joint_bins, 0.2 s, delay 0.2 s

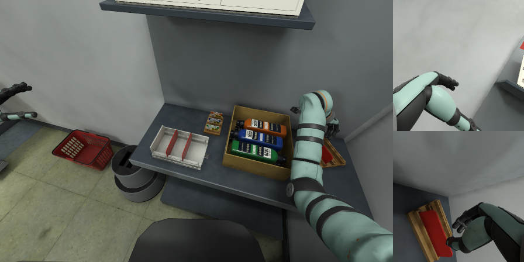R joints 37 13 25 82 -4 -125 76, 470 -499 930, -34 -20 -92, 31 -95 10, 19, tips 13 24 105, 17 55 106, 3 55 105. L joints -13 39 42 123 111 -44 52, 387 422 1176, 60 -80 -2, -79 -58 -22, 81, tips 13 10 103, 18 -89 104, 3 -89 105. Torso joints 298. Base. Head 1 48. Camera 107 2 1421, 62 1 -79, 2 -100 0

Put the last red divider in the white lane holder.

131 129 133 123 128 127 131 59 128 128 128 128 128 128 128 128 128 128 128 128 128 128 128 128 255 128 128 128 128 128 128 128 128 128 128 128 128 128 128 128
